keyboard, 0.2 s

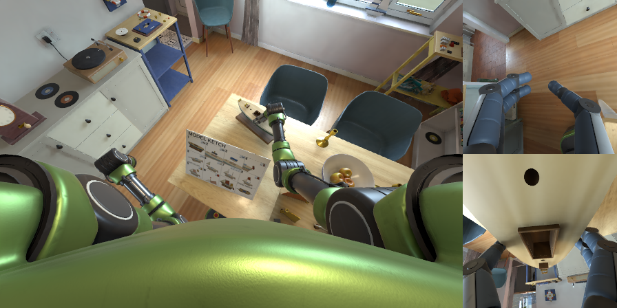R 193 823 625, -34 89 30, -73 -5 -69, 103, tips 0 -60 146, 12 60 147, -12 62 147. L -552 726 222, -69 72 -9, 52 58 63, 27, tips 0 22 146, 12 -21 147, -12 -21 147. Base. Head 0 66. Camera 1731, 0 91 40, 100 0 0

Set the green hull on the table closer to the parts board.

R> d23 r3 s27 q1 j1 x15
